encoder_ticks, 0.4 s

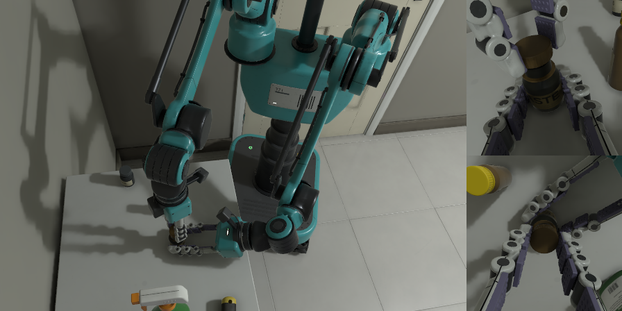R joints 6 53 111 0 90 -138, 718 -253 85, 0 0 -100, 75 66 0, 30. L joints -16 77 130 67 72 97, 718 -249 24, 6 -93 -37, -100 -7 0, 35. Torso joints 254. Camera 1112 -101 934, -59 -5 -80, -17 98 6
2119,2652,3316,2050,3070,482,30,1868,2920,3527,2810,2865,3157,35,254

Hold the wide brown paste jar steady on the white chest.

2119,2662,3328,2050,3071,482,0,1868,2920,3527,2810,2865,3157,0,254
